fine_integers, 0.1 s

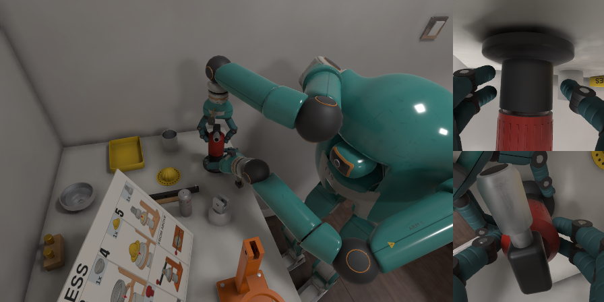R 380 -334 129, 0 1 -100, 71 -70 -1, 44, tips 0 -30 145, 12 30 146, -12 31 146. L 382 -327 44, -2 -86 -51, 100 -3 0, 65, tips 0 41 145, 12 -41 146, -12 -41 147. Camera 734 198 666, -44 -59 -68, -83 55 6
37966,-33351,12862,-28930,-12051,-36,4382,0,-3014,14505,1151,3045,14625,-1151,3112,14641,38199,-32664,4414,16147,15703,-9215,6498,0,4144,14518,1152,-4064,14648,-1151,-4065,14654

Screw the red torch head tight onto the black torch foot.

37859,-33326,13062,-25153,-18690,-6,2885,0,49,13328,1152,712,13917,-1152,522,13832,38181,-32646,4434,16147,15699,-9211,6552,0,4171,14519,1151,-4068,14650,-1151,-4143,14654
